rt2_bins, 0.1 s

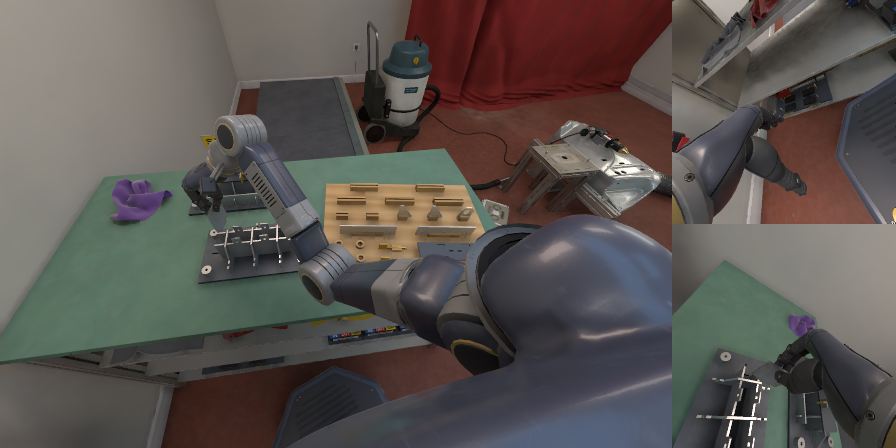R 587 46 1059, 4 7 -100, 58 81 8, 0, tips 15 40 124, 23 54 126, 6 54 125, -10 42 56, -22 42 51. L 92 272 522, 0 0 -100, -100 0 0, 96, tips 15 12 123, 21 -106 124, 4 -106 125, -13 -107 122, -28 -104 102. Base. Head -28 52. Camera 98 -34 1505, 54 -29 -79, -47 -88 0

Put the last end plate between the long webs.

0 130 139 124 128 129 142 255 128 128 128 128 128 128 128 128 128 128 128 128 128 128 128 128 128 128 128 128 128 0 128 128 128 128 128 128 128 128 128 128 128 128 128 128 128 128 128 128 128 128
